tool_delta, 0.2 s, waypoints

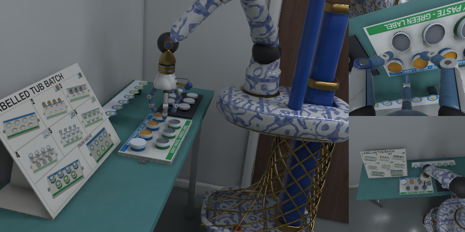R -9 502 1194, 0 100 -1, -84 -1 -55, 65, tips 0 -41 147, 35 20 146, -35 20 146. Base. Camera 578, 2 40 92, 100 -6 0

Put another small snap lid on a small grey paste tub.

R474461501501500517501t500500500i500500500m500500500 B500500500
